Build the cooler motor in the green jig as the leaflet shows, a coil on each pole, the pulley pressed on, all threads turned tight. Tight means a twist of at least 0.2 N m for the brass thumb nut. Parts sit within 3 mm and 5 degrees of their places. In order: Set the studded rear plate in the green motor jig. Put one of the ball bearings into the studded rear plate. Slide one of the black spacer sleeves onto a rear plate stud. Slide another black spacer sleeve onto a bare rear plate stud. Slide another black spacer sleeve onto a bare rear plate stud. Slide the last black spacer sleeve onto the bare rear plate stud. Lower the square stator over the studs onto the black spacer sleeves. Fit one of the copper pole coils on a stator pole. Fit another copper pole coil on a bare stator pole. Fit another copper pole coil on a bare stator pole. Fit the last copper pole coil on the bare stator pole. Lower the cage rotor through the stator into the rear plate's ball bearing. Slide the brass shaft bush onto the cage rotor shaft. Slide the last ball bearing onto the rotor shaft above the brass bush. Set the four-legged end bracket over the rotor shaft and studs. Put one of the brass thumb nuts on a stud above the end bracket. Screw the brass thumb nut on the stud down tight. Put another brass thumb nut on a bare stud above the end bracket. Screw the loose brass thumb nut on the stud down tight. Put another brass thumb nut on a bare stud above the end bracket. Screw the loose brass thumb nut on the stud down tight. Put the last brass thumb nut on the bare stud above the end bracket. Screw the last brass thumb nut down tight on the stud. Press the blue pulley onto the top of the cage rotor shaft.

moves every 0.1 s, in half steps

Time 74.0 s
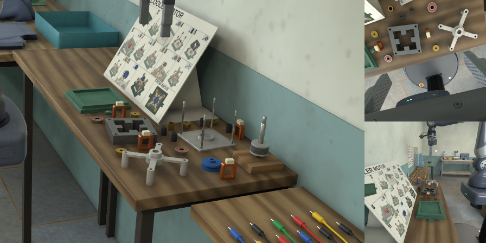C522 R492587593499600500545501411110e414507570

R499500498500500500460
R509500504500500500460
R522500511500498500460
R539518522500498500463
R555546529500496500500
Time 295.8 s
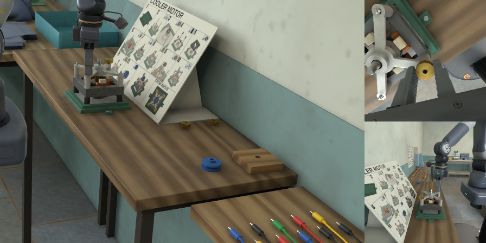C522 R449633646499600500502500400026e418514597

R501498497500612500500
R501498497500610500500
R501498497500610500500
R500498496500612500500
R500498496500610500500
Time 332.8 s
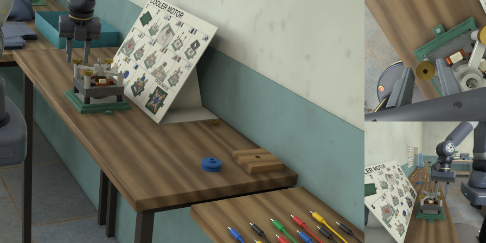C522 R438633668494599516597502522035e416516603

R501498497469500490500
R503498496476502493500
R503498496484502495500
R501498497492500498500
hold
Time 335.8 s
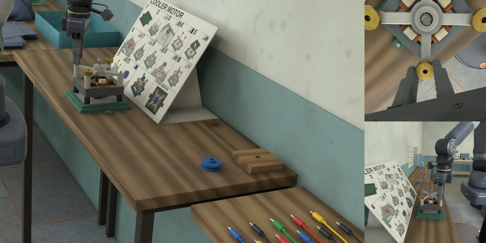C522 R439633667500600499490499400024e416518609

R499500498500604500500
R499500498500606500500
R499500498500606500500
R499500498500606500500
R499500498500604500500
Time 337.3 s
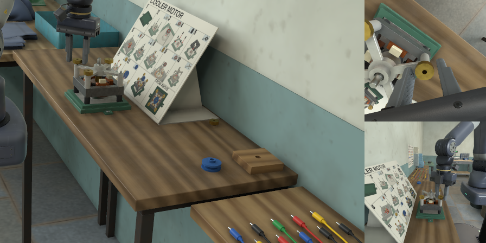C522 R438633667499600499402499518035e416519609

R501498497500492500500
R501498497500454500500
R501498497500412500500
R501498497500394500500
R499498498500390500500
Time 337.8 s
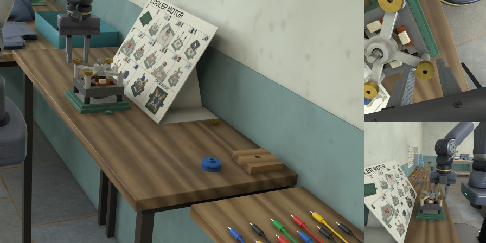C522 R438633667500600499411499455035e416519609

R499498498501388502500
R501498497501390502500
R501498497502388499500
R501498497502388499500
R499498498500390500500
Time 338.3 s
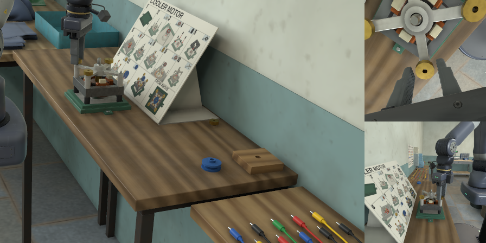C522 R438633667500600500493500400035e415518609

R501500497500388500500
R499500498500388500500
R501498497500392500500
R501498497500390500500
R501498497500390500500
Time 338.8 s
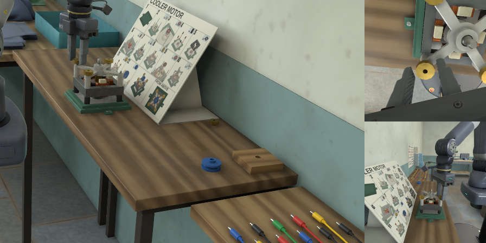C522 R438633667499600500583500444035e416518609

R499500498500390500500
R499500498500388500500
R499498498500390500500
R501498497500390500500
R501498497500390500500
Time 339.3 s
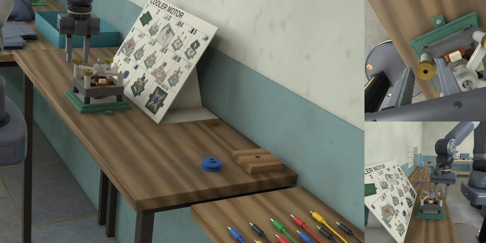C522 R438633667499600499590501544035e416518609

R501500497500388500500
R499500498500390500500
R499498498502388499500
R501498497502388499500
R501498497500390500500
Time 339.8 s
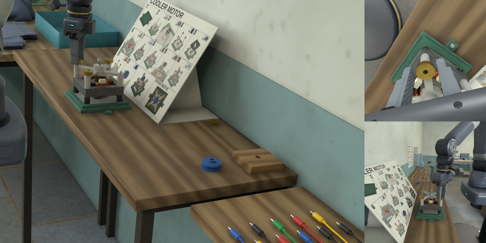C522 R438633667499600500508500600035e415518609

R501498497500388500500
R499498498500388500500
R501500497500390500500
R501500497500396500500
R501498497500436500500
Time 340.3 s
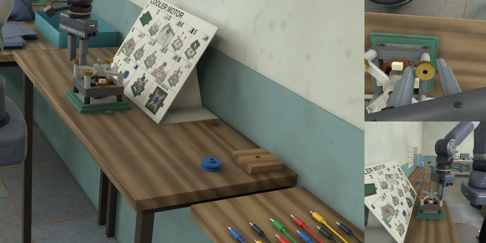C522 R438633667499600499422500562035e416518609

hold
R499498498
hold
R499500498500500500465
hold
R501498497
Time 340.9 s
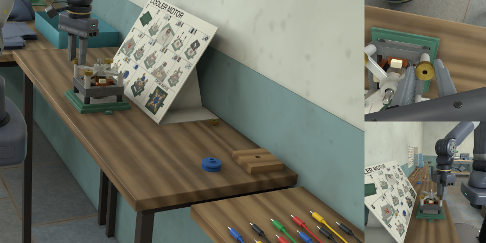C522 R438633667499600499419500559027e416519609

hold
R499498498502508499500
R499498498502546499500
R499498498501588502500
R499498498501608502500
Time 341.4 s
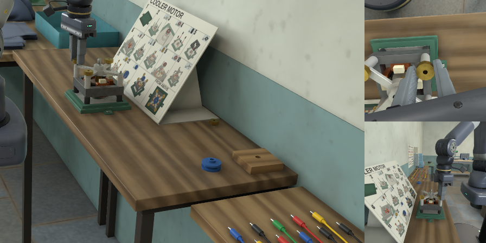C522 R438633667499600499443500582026e416518609

R499498498500612500500
R499498498500612500500
R499498498500610500500
R499498498500608500500
R501498497500612500500
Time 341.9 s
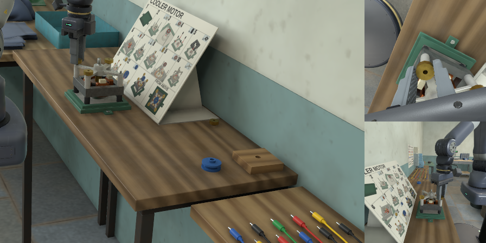C522 R438633667499600499542501591026e416518609

R501498497500612500500
R501498497500610500500
R498498496500610500500
R498498496500612500500
R498498496500610500500
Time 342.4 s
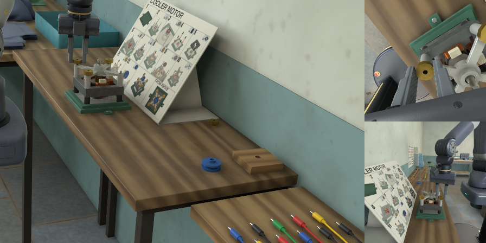C522 R438633667499600500600501509026e416518609

R498498496500610500500
R498498496500612500500
R498498496500614500500
R498498496500610500500
R498498496500612500500
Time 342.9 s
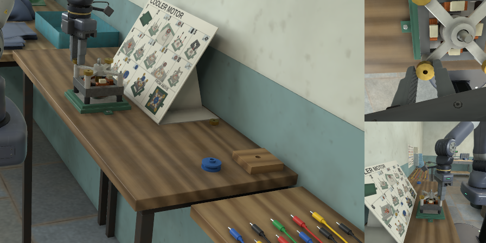C522 R439633667499600500558500419026e416518609

R498498496500612500500
R498498496500608500500
R498498496500608500500
R498498496500610500500
R498498496500610500500
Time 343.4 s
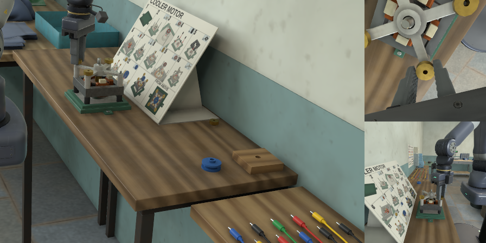C522 R439634667500600500459500409026e416518609

R499498498500610500500
R499498498500610500500
R499498498500612500500
R499498498500612500500
R499498498500604500500
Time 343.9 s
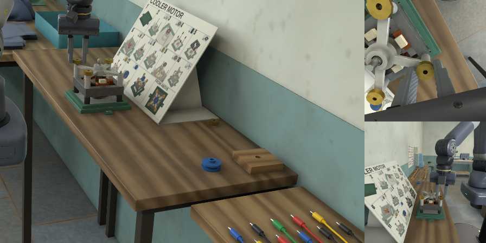C522 R439634667500600499401500490026e416518609

R499498498500564500500
hold
hold
hold
R499498498501500502510
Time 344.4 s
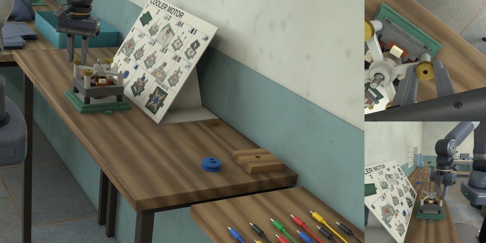C522 R438634667500600499402500518026e416519609

R499498498501500502509
R499498498500500500500
hold
R501500497500476500500
R501500497500432500500
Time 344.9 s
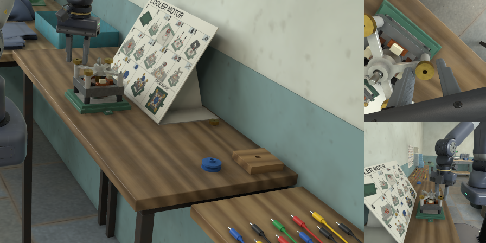C522 R438634667499600499400499504035e416519609

R499498498500400500500
R499498498500388500500
R501498497500390500500
R501498497500390500500
R501498497501388502500
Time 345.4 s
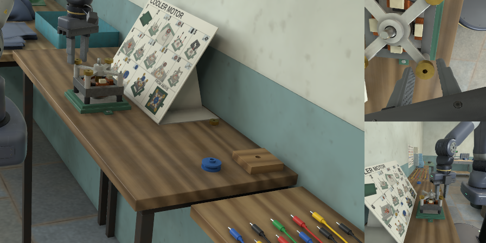C522 R438633667500600499445499417035e415519609

R501500497501388502500
R501500497500390500500
R499498498500390500500
R499498498500388500500
R499498498500388500500
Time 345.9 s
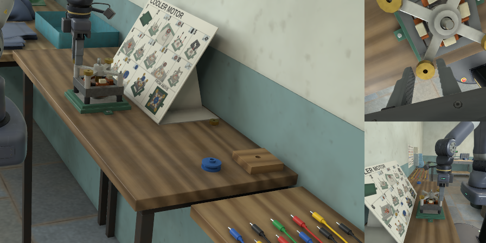C522 R438634667499600499544500410035e416519609

R501498497500388500500
R501498497500390500500
R501500497500392500500
R499500498500390500500
R499498498500386500500
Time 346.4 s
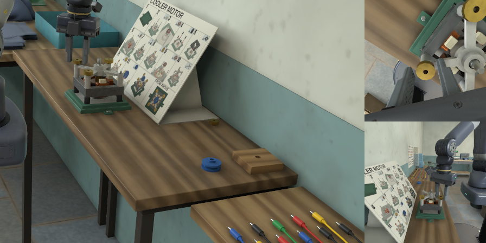C522 R438634667500600499600500493035e416519609

R501498497500388500500
R501498497500390500500
R501500497500390500500
R499498498500388500500
R499498498500390500500
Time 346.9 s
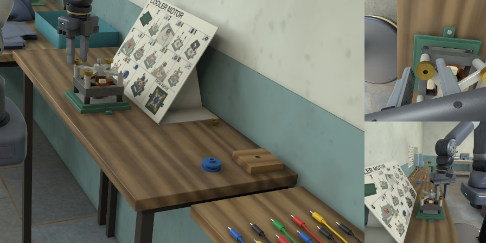C522 R438633667500600499556501583035e416519609

R501498497500390500500
R501500497500390500500
R501500497500390500500
R499498498500390500500
R499498498500388500500
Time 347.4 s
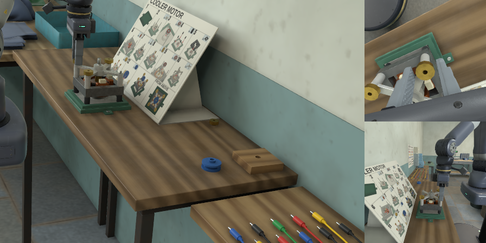C522 R438633667500600499458501591035e416519609

R501498497500388500500
R501498497500412500500
R501498497501458502500
hold
hold
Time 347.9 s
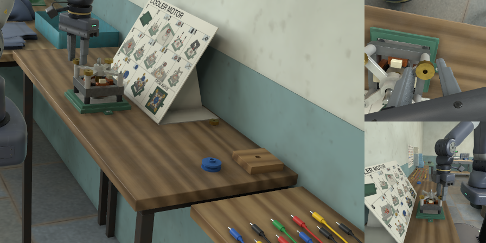C522 R438633667499600500419499559035e416519609

hold
R499500498500500500465
hold
hold
R499498498
R499498498502526499500
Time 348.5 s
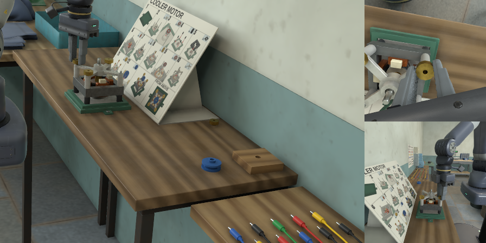C522 R438634667499600499419500559025e416519609

R499498498502570499500
R499498498500600500500
R498498496500608500500
R498498496500610500500
R498498496500612500500
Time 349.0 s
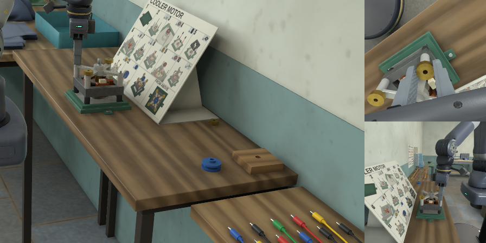C522 R438634667500600500493500600025e415518609

R498498496501610502500
R498498496501612502500
R498498496500610500500
R498498496500612500500
R498498496501610502500
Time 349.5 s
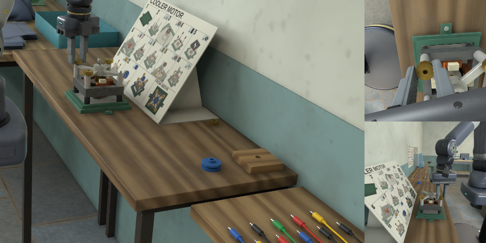C522 R438634667500600500582500557025e415518609

R498498496501610502500
R498498496500610500500
R498498496500612500500
R498498496501612502500
R499498498501612502500
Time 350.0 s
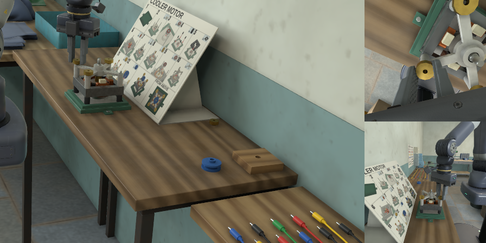C522 R438634667500600500591500459024e415518609

R499498498501612502500
R499498498501614502500
R499498498501610502500
R499498498500610500500
R499498498502612499500
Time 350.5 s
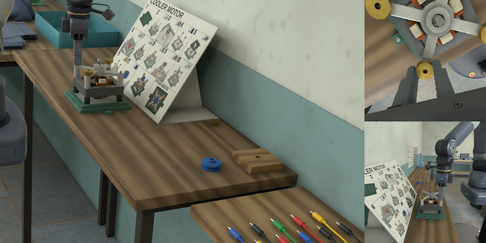C522 R438634667500600499510499400024e416519609

R498498496502610499500
R498498496501610502500
R498498496501612502500
R498498496500612500500
R498498496500610500500
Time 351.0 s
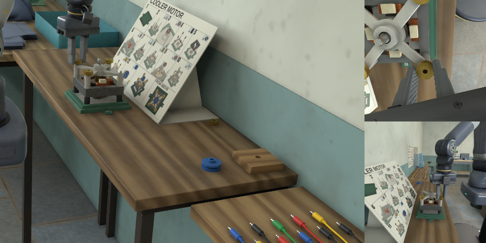C522 R438634667499600500419499442024e416519609

R498498496500610500500
R498498496500612500500
R498498496500584500500
R498498496500540500500
hold
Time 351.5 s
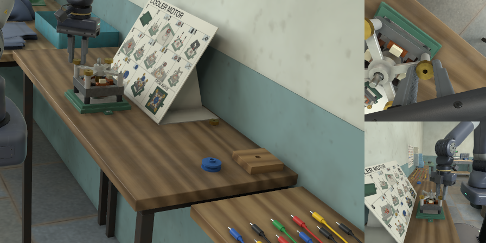C522 R439634667499600500402500518024e416519609

hold
R498498496500500500511
hold
hold
hold
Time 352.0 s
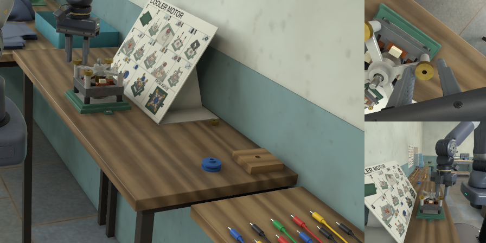C522 R438634667500600500402500518035e415518609

R501500497500492500500
R501500497500454500500
R501498497500412500500
R501498497500394500500
R501498497500388500500
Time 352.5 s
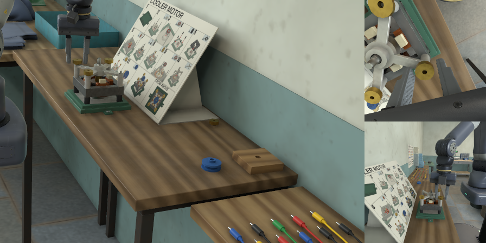C522 R438634667500600499406499465035e416519609

R499498498500388500500
R499498498500390500500
R501500497500388500500
R501500497500388500500
R501498497500390500500
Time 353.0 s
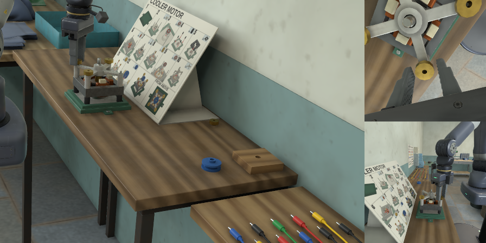C522 R438634667500600499483499402035e416519609

R499498498500388500500
R499498498500390500500
R499500498500388500500
R501498497500388500500
R501498497500390500500
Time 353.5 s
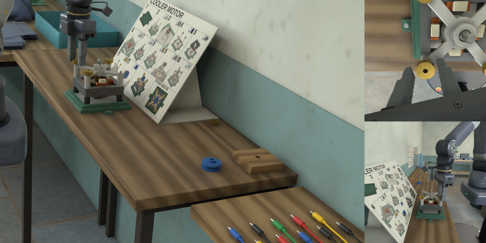C522 R438634667500600500576500435035e415518609

R501498497500388500500
R501500497500388500500
R499500498500390500500
R499498498500390500500
R501498497500392500500
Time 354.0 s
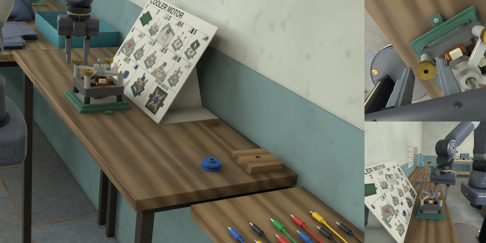C522 R438634667499600500594501534035e416518609

R502498499500390500500
R499498498499390498500
R499498498499388498500
R501498497500388500500
R501500497500390500500
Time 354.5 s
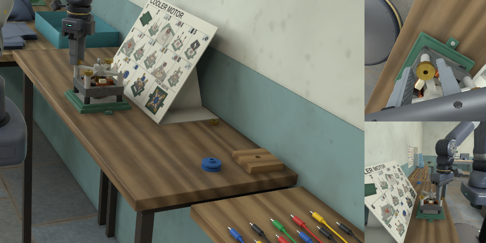C522 R438634667500600499518501598035e416519609

R501500497500390500500
R499498498500390500500
R501498497500388500500
R501498497500398500500
R501498497500436500500
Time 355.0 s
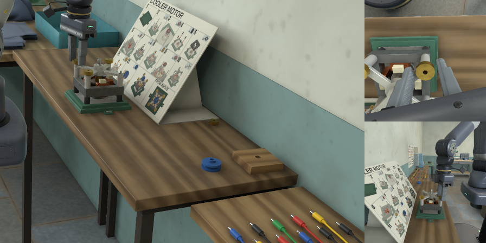C522 R438634667500600499426500567035e416519609

hold
hold
R499500498
R499500498501500502465
hold
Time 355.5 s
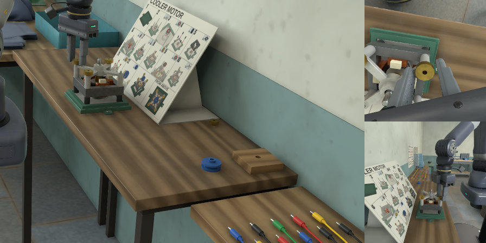C522 R438634667499600500420500559029e416519609

R501498497
hold
R499498498500508500500
R499498498500546500500
R499498498500588500500
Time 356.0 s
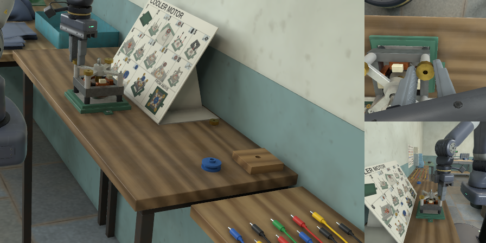C522 R438634667499600500429500570026e416519609

R499498498500606500500
R499498498500608500500
R501498497500612500500
R501498497500612500500
R501498497500610500500
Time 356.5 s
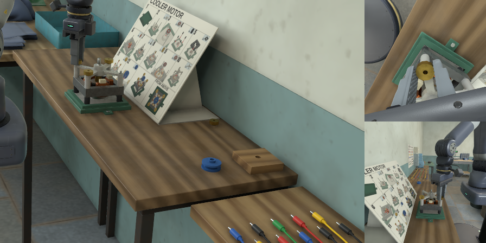C522 R438634667499600500532500595026e416519609

R501498497500610500500
R501498497500612500500
R500498496500610500500
R500498496500614500500
R500498496500612500500
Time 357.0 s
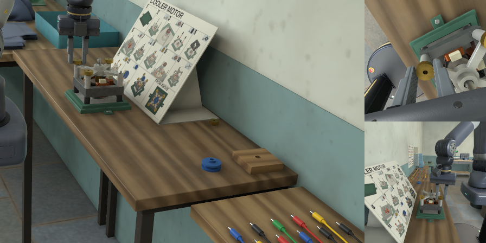C522 R438634667499600500598501519026e416519609

R498498496500610500500
R498498496500610500500
R498498496500610500500
R498498496501612502500
R498498496501612502500
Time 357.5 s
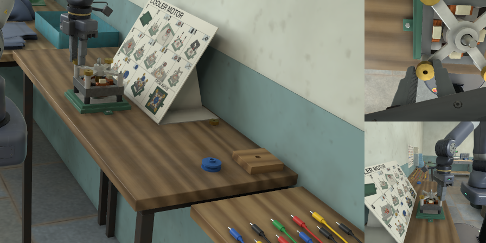C522 R439634667500600500566500425026e416519609

R498498496500610500500
R498498496501610502500
R498498496501612502500
R498498496501612502500
R498498496500614500500
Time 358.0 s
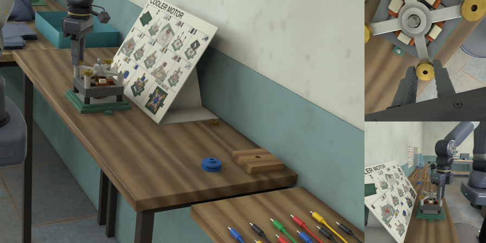C522 R439634667500600500468500405026e416519609

R498498496500610500500
R496498497501608502500
R497498499501610502500
R499498498500612500500
R499498498500612500500
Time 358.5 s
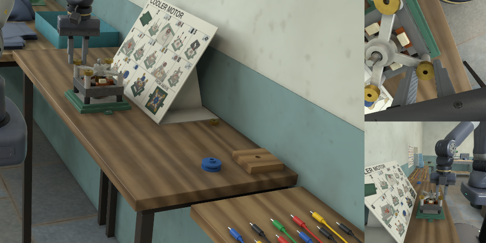C522 R439634667500600500402499478026e416519609

R499498498500604500500
R499498498500566500500
hold
hold
hold
R499498498500500500510
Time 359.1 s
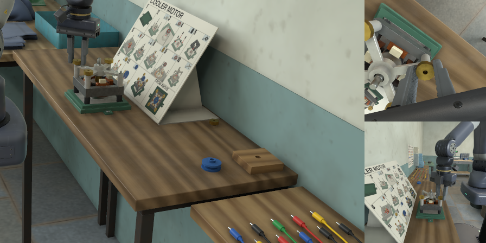C522 R438634667500600499402500518026e416519609

R499498498500500500509
hold
hold
R501498497500476500500
R501498497500434500500
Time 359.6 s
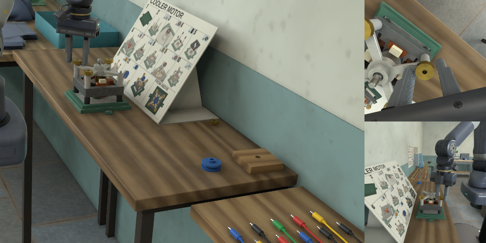C522 R438634667500600499401500511035e416519609

R499500498503406501500
R499500498501396502500
R501498497500396500500
R501498497502396499500
R501498497502394499500
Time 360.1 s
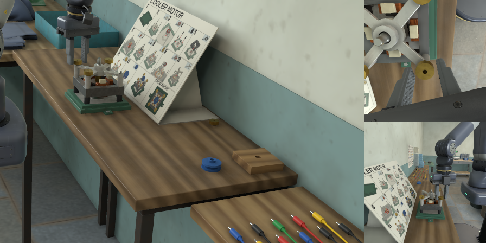C522 R438634667499600500433500426035e416519609

R501498497500396500500
R499500498500394500500
R499500498500394500500
R499498498500392500500
R501498497500394500500
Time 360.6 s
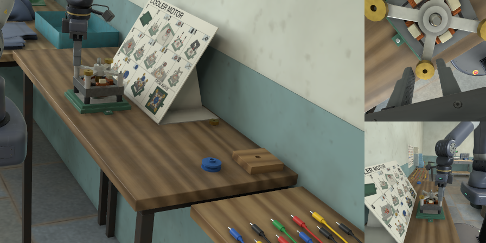C522 R438634667499600500525500403035e416519609

R501498497500394500500
R501498497502392499500
R499498498502394499500
R499500498499396498500
R501500497499396498500
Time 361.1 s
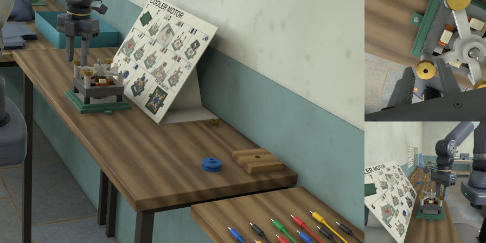C522 R438634667500600500595500468035e416519609

R501498497500394500500
R501498497500396500500
R499498498500394500500
R499498498500394500500
R501498497500396500500
